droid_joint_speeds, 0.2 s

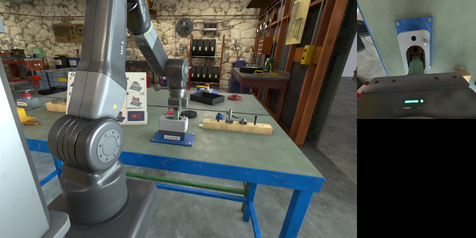R joints 11 27 103 1 50 80, 435 -135 78, 0 1 -100, 100 -3 0, 0. Torso joints 449. Base. Camera -264 -262 367, 92 15 -36, 17 -98 2

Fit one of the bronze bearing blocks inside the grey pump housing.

[0.00, 0.00, 0.00, 0.00, 0.00, 0.00, 1.00, 0.000, 0.000, 0.000, 0.00]
